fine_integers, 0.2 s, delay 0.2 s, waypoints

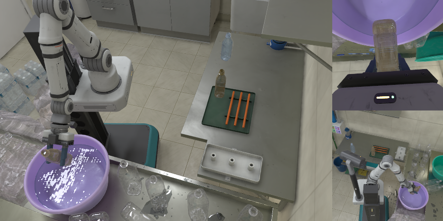R -23 -504 956, -13 -76 -63, 99 -16 -1, 50. Camera 526 -988 1892, -10 62 -78, 99 7 -8
-2297,-50360,95608,18478,15764,-8797,4985

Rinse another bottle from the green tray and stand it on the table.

-2160,-49085,99163,18534,15811,-8732,4643
